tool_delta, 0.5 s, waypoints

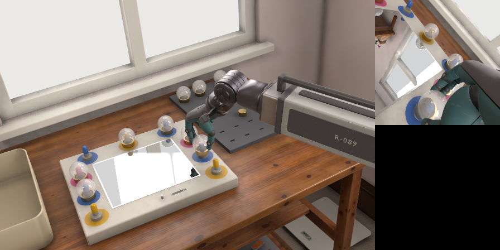R -30 699 999, 0 100 0, -71 0 70, 42, tips 15 16 122, 25 72 123, 8 74 122, -8 29 64, -17 31 57. Base. Camera 1566, -5 54 84, 100 10 0

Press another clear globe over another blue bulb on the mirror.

R500498520500500500485t506550476i496473492m497472488r500500499l501500501 B500500500
